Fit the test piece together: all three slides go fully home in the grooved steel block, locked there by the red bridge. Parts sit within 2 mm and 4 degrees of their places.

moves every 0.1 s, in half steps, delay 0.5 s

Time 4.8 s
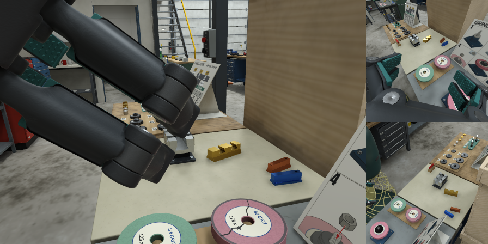C518 R484509292524557579581532452112e422404329

hold
R499500502
R501500503502500501500
R503502507503500502500
R505506510504500505500
R506508516506500506500e504500493
R508510521507502507500e503498488
R508510524509502508500e506498487
R509512530511500509500e511500486
R512514536511500512500e512502484
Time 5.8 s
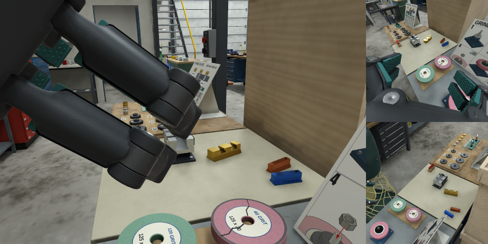C518 R485510294523555580581535452112e423404329

R513516539514502516500e515502481
R513516544516502515500e516502479
R513516551518502516500e517502477
R514516556519502519500e518502476
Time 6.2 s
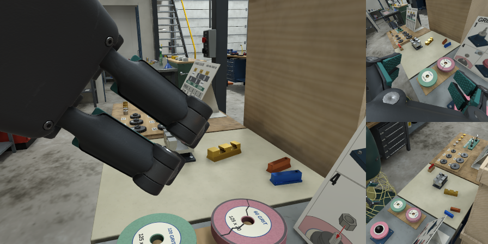C518 R487513300519551584577545455112e424404326

R515514562519502522500e517504473
R514514564519504522500e518504471
R516512567521506523500e520504468
R518512573523508527500e521506466
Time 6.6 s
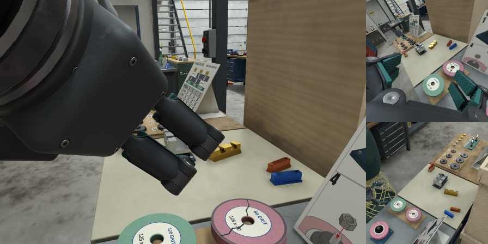C518 R490516309515543589571557460112e428405322

R518510580524508529500e521508464
R518506583526510531500e520506461
R519500586526514533500e520506461
R519498586527516536500e520506461
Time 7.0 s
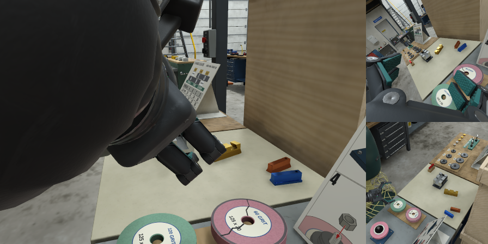C518 R494519323511532594560574468112e432405316

R517492589527516539500e520508458
R514486590530514543500e519510455
R510480592530514545500e519510455
R507472593531512548500e518510452
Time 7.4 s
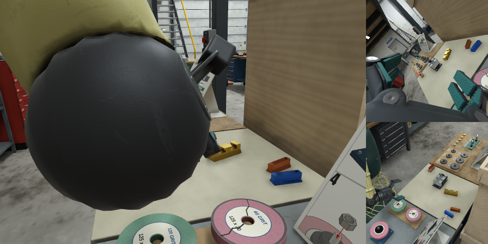C518 R499521343513514598534592482112e437407308

R504464590534510550500e517512451
R498458589535508553500e517514451
R493452586536506556500e517514451
R490442583536504559500e515514450
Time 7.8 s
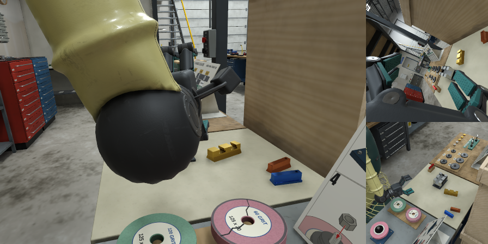C518 R502517363521497598502600503112e441409299

R484436580538500562500e514516448
R480432575539498565500e516516449
R478432569540496568500e517518451
R477440561540494575500e520524454
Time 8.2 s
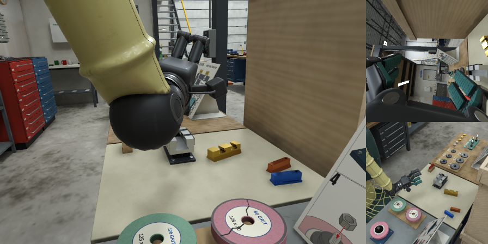C518 R502508383530482594463588529112e445412288

R479456551540494582500
R483474541541496585500
R487494532540496587500
R489510524541498588500e537540479
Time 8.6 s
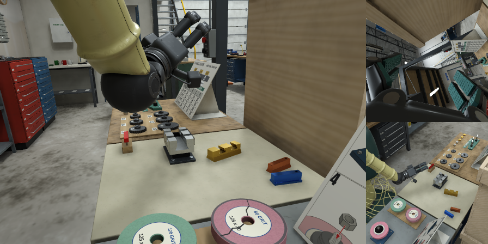C518 R499495397539473588431555547112e449416278

R493520515540500587500e536538485
R494526510541502585500e537542483
R495528504542506583500
R498528496543510582500
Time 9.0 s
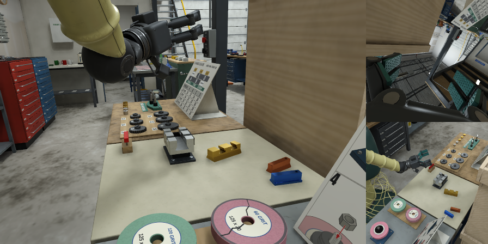C518 R495488407553476581415488552112e455423270

R499528490545512578500
R500528486544516576500
R503530481540520571500
R502530478539522570500
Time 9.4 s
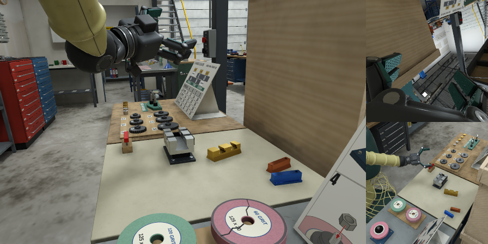C518 R494493409567490574446425539112e463433267

R500532474538524567500
R501532472536528563500e523542479
R501530472532528558500e519540481
R498530473529528554500e514532483
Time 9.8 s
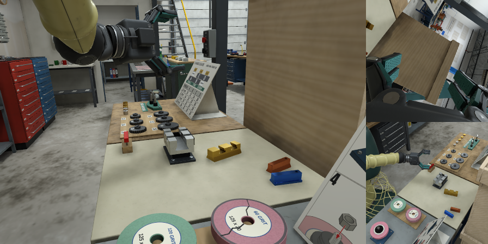C518 R495501405576511564509401507112e470443262

R497526472525530549500e511526486
R496522476522530547500e508520491
R496520481520530546500e506514494
R495516485516528541500e504510498
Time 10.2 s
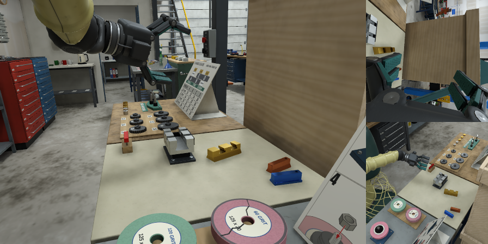C518 R495507400578530555547414479112e475452257

R493510488515526536500
R492504490513526535500
R492500495513524532500
R489498498511522528500
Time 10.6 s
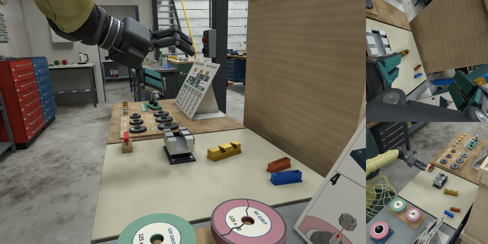C518 R494512394575549545567442452112e477457254

R490496501509520527500
R489494502508518524500
R489494502508518521500
R489492502506516520500
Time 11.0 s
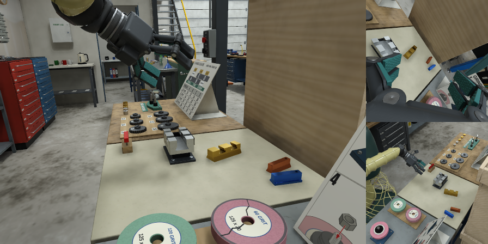C518 R492513392567565537567469432112e477458254

R491492504507514519500
R491492504506512516500
R491492504503510514500
R492492505502508511500
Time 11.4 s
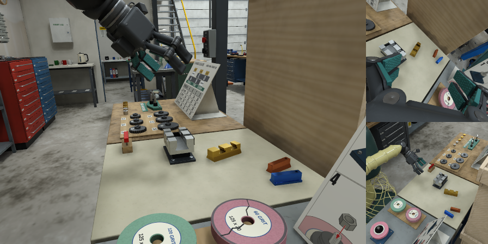C518 R490512392559574533561486422112e477457256

R492494505504506509500
R493496503503506507500
R497498501501504506500
R497498501
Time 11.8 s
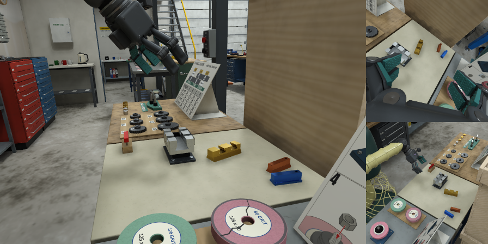C518 R489511392554579531555495417112e477456257

hold
hold
hold
R516514515500500500495
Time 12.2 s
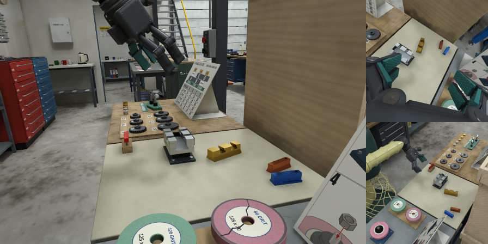C518 R488510393550581530552500415112e477456257

R534532531500500500485
R556556550
R570568561500500500486
R577574566
R579576569501500498488
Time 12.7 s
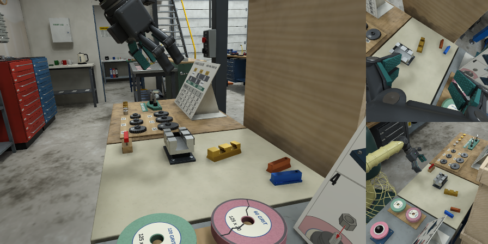C518 R488510393550581530552500415112e478456258

R579576569
R578576567501500498488
R580576568e527546569
R578574567502498497496
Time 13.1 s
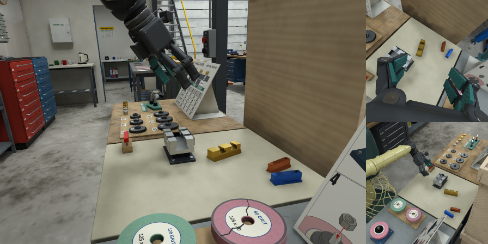C518 R503524406549582530552500414087e483460271

R568566557
R553558548
R533542530
R516530515
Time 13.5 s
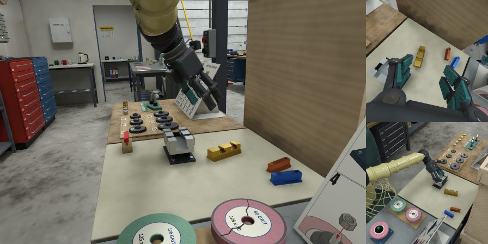C518 R521541421549582529552500414066e489468287

R507516504
hold
R497498501500500500500
hold
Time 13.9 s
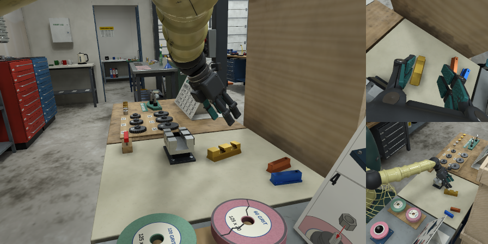C518 R532553431550581530552500415063e492475299

hold
R497524505
R494546513
R494560517500498500500
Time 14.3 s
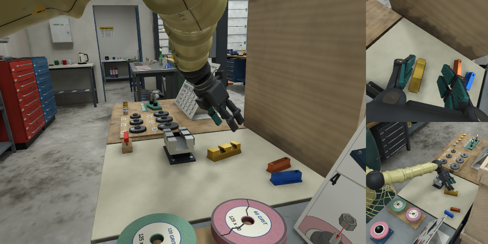C518 R534556432550581531552500415063e492476300

R494562517500498500491
R495554511
R500544507500500500490
R502532504
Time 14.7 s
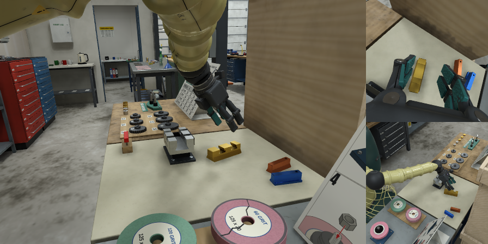C518 R533559432550581530552500415063e493478302

R501524503
R502510501
R500502500
hold
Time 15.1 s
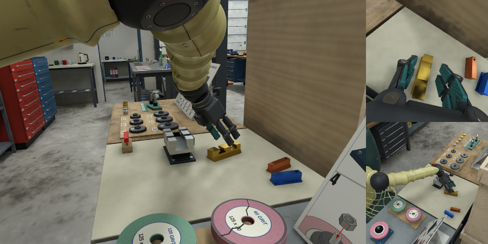C518 R532571436550581531553500415051e494484306

R497500501501500498467
R500500500
hold
hold
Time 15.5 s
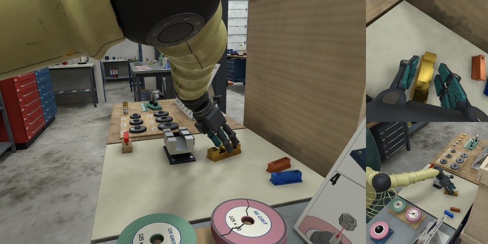C518 R533576436550581531553500415049e495485307

hold
hold
R497480498500498500500
R493458493500492500500
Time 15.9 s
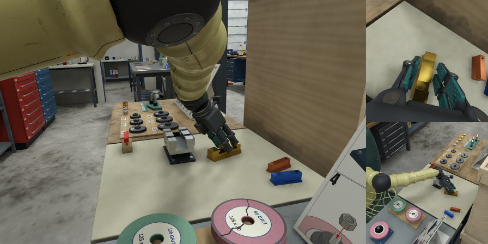C518 R533576436550581531553500415029e495486307

R481436481500480500500
R468424468500468500500e497476422
R465434461502462501500e497484415
R467448462502460501500
R468460465500458500500
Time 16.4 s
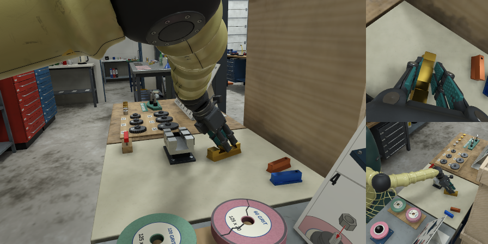C518 R533573435549581532555500416030e494484305

R466462464500458500500
R466466464500460500500
R467472462500460500500
R465480461500458500500
